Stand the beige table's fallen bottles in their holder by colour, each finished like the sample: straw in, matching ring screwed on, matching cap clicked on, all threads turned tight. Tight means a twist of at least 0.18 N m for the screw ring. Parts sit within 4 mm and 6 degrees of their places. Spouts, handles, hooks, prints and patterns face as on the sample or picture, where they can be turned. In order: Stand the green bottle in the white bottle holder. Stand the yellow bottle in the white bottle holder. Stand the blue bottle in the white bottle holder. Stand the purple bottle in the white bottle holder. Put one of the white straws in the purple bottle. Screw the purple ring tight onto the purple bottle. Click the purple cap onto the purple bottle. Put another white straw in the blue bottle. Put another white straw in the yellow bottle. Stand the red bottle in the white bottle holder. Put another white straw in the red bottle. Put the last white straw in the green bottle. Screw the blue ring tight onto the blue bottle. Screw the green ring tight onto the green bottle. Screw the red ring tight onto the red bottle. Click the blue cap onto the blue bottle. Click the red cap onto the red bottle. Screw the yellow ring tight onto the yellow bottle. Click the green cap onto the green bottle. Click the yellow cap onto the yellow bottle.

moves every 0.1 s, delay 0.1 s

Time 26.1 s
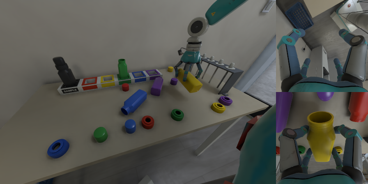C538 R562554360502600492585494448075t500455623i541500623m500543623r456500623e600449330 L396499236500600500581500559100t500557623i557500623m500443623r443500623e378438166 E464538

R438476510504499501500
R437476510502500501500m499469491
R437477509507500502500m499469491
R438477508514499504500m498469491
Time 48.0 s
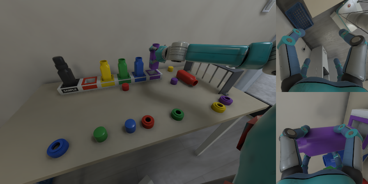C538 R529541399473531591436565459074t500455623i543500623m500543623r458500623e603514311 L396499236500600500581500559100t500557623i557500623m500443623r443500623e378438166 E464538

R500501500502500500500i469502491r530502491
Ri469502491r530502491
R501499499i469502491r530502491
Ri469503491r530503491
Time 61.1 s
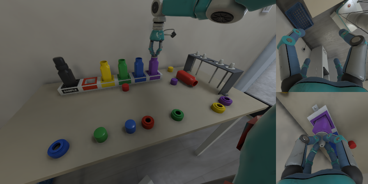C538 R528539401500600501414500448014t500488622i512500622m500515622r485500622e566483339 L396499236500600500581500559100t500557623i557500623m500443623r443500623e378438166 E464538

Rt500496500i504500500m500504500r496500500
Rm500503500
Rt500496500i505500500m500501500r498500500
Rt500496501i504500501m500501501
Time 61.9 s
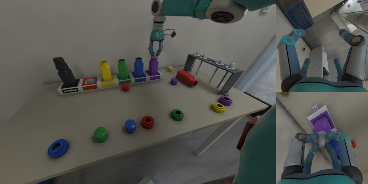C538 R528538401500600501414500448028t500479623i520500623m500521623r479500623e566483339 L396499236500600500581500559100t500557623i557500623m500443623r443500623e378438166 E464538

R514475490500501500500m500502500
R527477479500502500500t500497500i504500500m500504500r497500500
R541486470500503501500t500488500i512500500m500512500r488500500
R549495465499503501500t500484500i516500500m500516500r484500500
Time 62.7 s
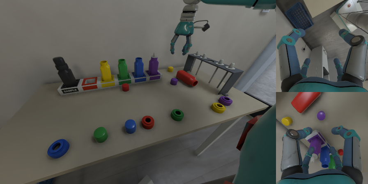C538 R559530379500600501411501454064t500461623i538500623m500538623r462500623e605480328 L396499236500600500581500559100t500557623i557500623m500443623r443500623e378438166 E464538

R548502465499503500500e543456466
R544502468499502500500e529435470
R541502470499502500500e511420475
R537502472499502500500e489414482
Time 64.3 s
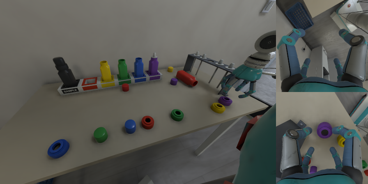C538 R616566338500600500404500472065t500461623i539500623m500539623r461500623e626448307 L396500236500600500581500558100t500557623i557500623m500443623r443500623e378438166 E464538

R500504500
hold
hold
R500500499
R499504496
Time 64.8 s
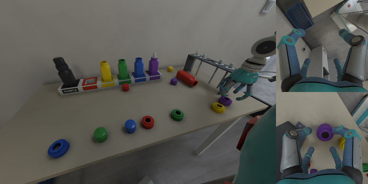C538 R616568338500600500404500472065t500461623i539500623m500539623r461500623e626449307 L396500236500600500581500559100t500557623i557500623m500443623r443500623e378438166 E464538

R499509493500500501500
R499515494
R500518496
R500516498
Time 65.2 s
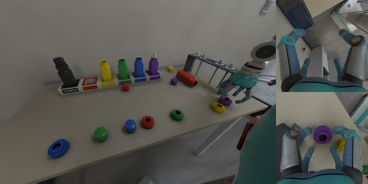C538 R615572336500600500404500472065t500461623i539500623m500539623r461500623e628453307 L396500236500600500581500559100t500557623i557500623m500443623r443500623e378439166 E464538

R500511499
R499505500
R500501500
hold
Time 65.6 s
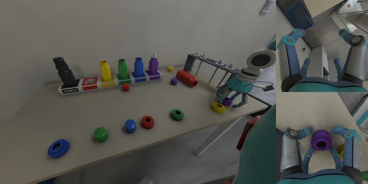C538 R615577336500600500404500472065t500461623i539500623m500539623r461500623e629458307 L396500236500600500581500558100t500557623i557500623m500443623r443500623e378439166 E464538

Rt500505500i496500500m500496500r505500500
Rt500513500i488500500m500488500r512500500
Rm500488500r512500500
Rt500502500i497500500m500497500r503500500
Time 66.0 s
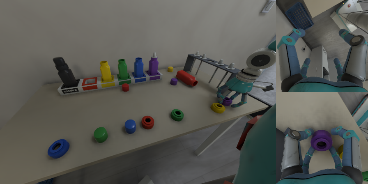C538 R615577336500600500404500472052t500468624i533500623m500533623r467500624e629459307 L396500236500600500581500559100t500557623i557500623m500443623r443500623e378438166 E464538

Rt500505498i493500498m500491497r509500497
Rt500512495i484500494m500482493r518500493
Rt500518493i477500491m500476490r524500490
hold
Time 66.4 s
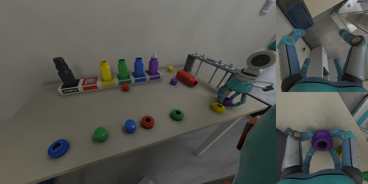C538 R615577336500600500404500472046t500471623i530500622m500530623r470500623e629459307 L396500236500600500581500559100t500557623i557500623m500443623r443500623e378438166 E464538

Rt500516494
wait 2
R500489500t500523489i469500485m500468484r532500484
R500478500t500527486i464500479m500462479r537500478
R500464499500498500500t500528485i463500478m500462478r538500477
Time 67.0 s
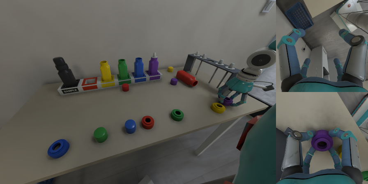C538 R615576336500600500404500472046t500471623i530500622m500530622r471500623e628457307 L396500236500600500581500559100t500557623i557500623m500443623r443500623e378438166 E464538

R500453499500495500500
R499444501500490500500
R494441505500484499500
R478450516500479499500
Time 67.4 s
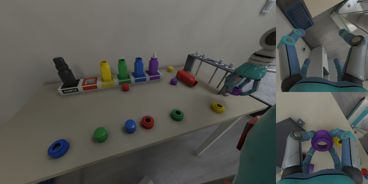C538 R615554337500600500408500461045t500472622i529500622m500530622r471500622e619431305 L396500236500600500581501559100t500557623i557500623m500443623r443500623e378438166 E464538

R463463527500476500500e491486498
R455474534499476500500
R451480537499478500500
R449485538500479500500
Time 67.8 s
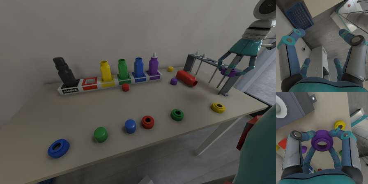C538 R601540346500600500424500435045t500472622i529500622m500530622r471500622e617429305 L396499236500600500581500558100t500557623i557500623m500443623r443500623e378438166 E464538

R450487538501479500500
R451488539501480500500
R451489538500481500500e488576530 Le500499500
R449489537500480500500
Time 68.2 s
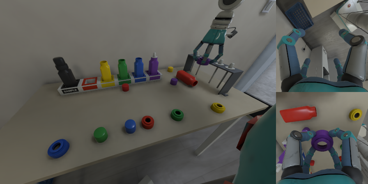C538 R579534364499600500449500414045t500472622i529500622m500530622r471500622e624456312 L396499236499600500581500558100t500557623i557500623m500443623r443500623e378438166 E464538

R448488537500479499500
R448488537500479499500
R449488538501480500500
R449488537501480500500
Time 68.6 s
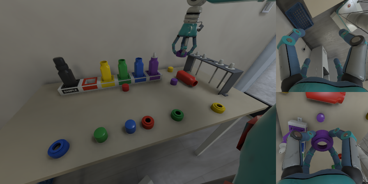C538 R554530382500600499481499402045t500472622i529500622m500530622r471500622e600478331 L396500236499600500581500558100t500557623i557500623m500443623r443500623e378438166 E464538

R451490536501480500500
R456495533501482500500
R464502527501485500500
R477508518501490500500
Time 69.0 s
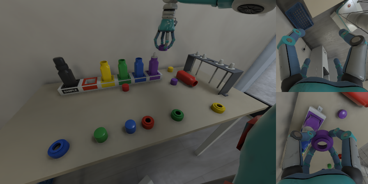C538 R535527396500600499506499400045t500472622i529500622m500530622r471500622e579478338 L396500236500600500581500558100t500557623i557500623m500443623r443500623e378438166 E464538

R489511509501495500500
R497507504
hold
hold
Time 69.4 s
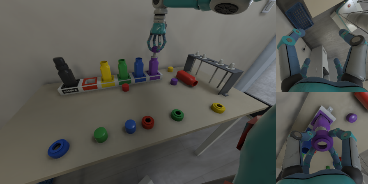C538 R528532401500600499516499401045t500472622i529500622m500530622r471500622e567478340 L396500236500600500581500559100t500557623i557500623m500443623r443500623e378438166 E464538

hold
hold
R500504499500500501500
R498509500500500502500
R498511500
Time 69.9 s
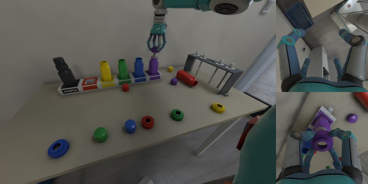C538 R528533401499600500516500401045t500472622i529500622m500530622r471500622e567480340 L396500236500600500581500559100t500557623i557500623m500443623r443500623e378438166 E464538

R500511500
R500511499
R500510499
R501508499
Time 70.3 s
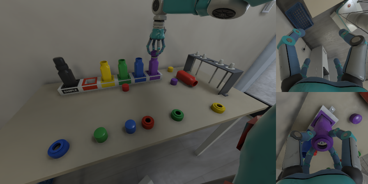C538 R528538401498600500516500401045t500472622i529500622m500530622r471500622e566481339 L396500236500600500581500558100t500557623i557500623m500443623r443500623e378438166 E464538

R501506500
R501503500
hold
R500498499
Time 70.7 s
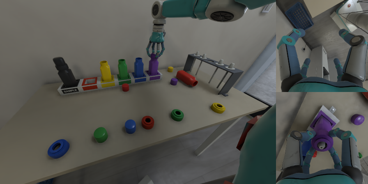C538 R528541401498600500516500401045t500472622i529500622m500530622r471500622e565483339 L396500236500600500581500558100t500557623i557500623m500443623r443500623e378438166 E464538

R500498499
Rt500529483i460500474m500459474r541500474
R500501499t500531482i458500471m500457471r543500471
R501503499500504500500t500532481m500456470r543500470
R501503499500522500500i458500470
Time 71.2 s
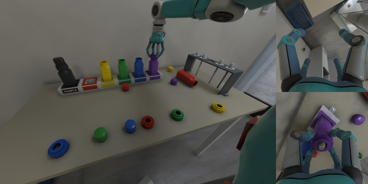C538 R527542401498600500515500401044t500472622i529500622m500530622r471500622e565483339 L396500236500600500581500559100t500557623i557500623m500443623r443500623e378438166 E464538

R500500500499542501500
R500499499499551501500
R500499499499553501500i458500471
R500499500499554501500
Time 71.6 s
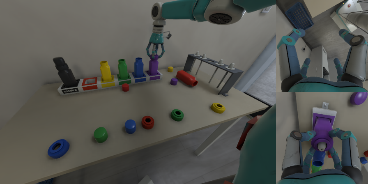C538 R528543401498600500456499410044t500472622i529500622m500530622r471500622e565484339 L396500236500600500581500559100t500557623i557500623m500443623r443500623e378438166 E464538

R500499499499554501500e499500500
R500499499499554501500
R500499500499553502500
R500499499499553502500
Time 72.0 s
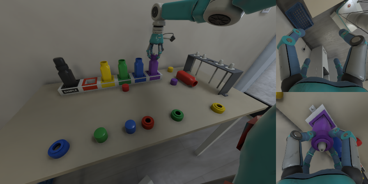C538 R528543401498600500405498470044t500472622i529500622m500530622r471500622e564485338 L396500236500600500581500559100t500557623i557500623m500443623r443500623e378438166 E464538

R500499499499554501500
R500499500498554501500
R500499500499554502500
R500500500499553502500
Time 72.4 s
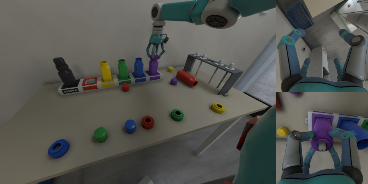C538 R528543401498600500417499556044t500472622i529500622m500530622r471500622e563487338 L396500236500600500581500558100t500557623i557500623m500443623r443500623e378438166 E464538

R500500499499553502500
R500500499499554502500
R500500500499554502500e501501501
R500500500499554501500
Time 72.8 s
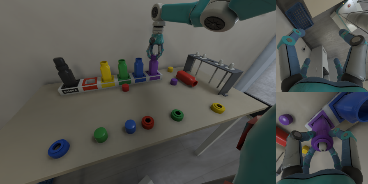C538 R528543401498600499482500598044t500472622i529500622m500530622r471500622e563488338 L396500236500600500581500558100t500557623i557500623m500443623r443500623e378438166 E464538

R500500500499554501500
R500500500499554502500
R501500500500553502500
R501500500500553502500
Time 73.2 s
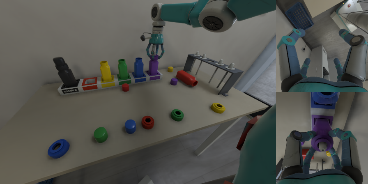C538 R528543401498600499550502586044t500472622i529500622m500530622r471500622e562488338 L396500236500600500581500558100t500557623i557500623m500443623r443500623e378438166 E464538

R500500500499554501500
R500500500499554501500
R500500500500554501500
R501500500500554501500
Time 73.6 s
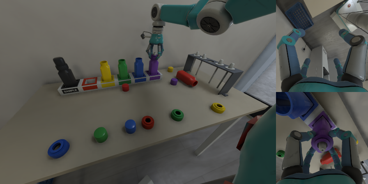C538 R528543401498600499597502524044t500472622i529500622m500530622r471500622e561490337 L396500236500600500581500559100t500557623i557500623m500443623r443500623e378438166 E464538

R501500500499553502500
R500500500499553502500
R500500500500550501500t500525488i465500481m500464480r535500481e501503499
R500500499500532500500t500509497i487500496m500486496r514500496
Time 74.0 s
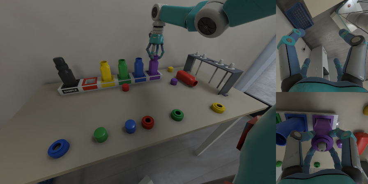C538 R527543401498600499580501440044t500472622i529500622m500530622r471500622e559492336 L396500236500600500581500559100t500557623i557500623m500443623r443500623e378438166 E464538

R501500499500510500500t500499500i501500500m500500501r499500500
R501500500501480500500t500498500i502500500m500502500r498500500
R501500500501457500500t500497500i502500500m500503500r497500500
R501499500501446499500i502500500m500503500r498500500
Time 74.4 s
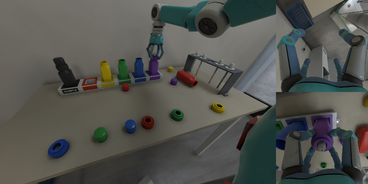C538 R527543401498600500586502450050t500469623i532500622m500532623r469500623e560491336 L396500236500600500581500559100t500557623i557500623m500443623r443500623e378438166 E464538

R501498499502444499500t500498500i502500500r498500500
R500498499502445500500i501500500m500501500
R501498499501445500500t500498500i501500500m500501500r498500500
R501498500501445499500i502500500m500501500
